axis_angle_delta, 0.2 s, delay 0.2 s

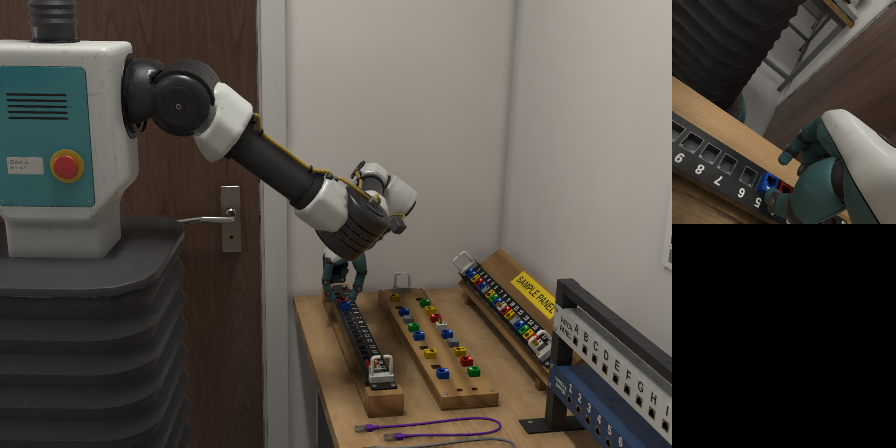R 335 -426 77, 0 2 -100, -17 99 2, 15, tips 14 26 124, 15 69 125, 6 43 71, -10 40 64, -21 38 58. Base. Camera -1207 -419 677, 96 0 -28, 1 -100 1

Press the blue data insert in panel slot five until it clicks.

position: -0.4 1.8 -1.2; rotation: -1.00 -0.09 0.00 0.9; gripper: 1.5; thumb: 0.0 0.0 0.0; index: 0.0 0.0 0.0; middle: 0.0 0.0 0.2; ring: 0.0 0.0 0.2; little: 0.0 0.0 0.2
